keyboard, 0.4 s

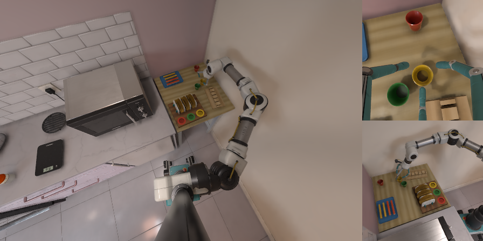R 197 855 763, -6 88 47, 92 23 -32, 65, tips 0 -39 200, 34 19 200, -34 19 199. Base. Camera 1814, 0 92 38, 100 0 0

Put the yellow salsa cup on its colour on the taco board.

> f27
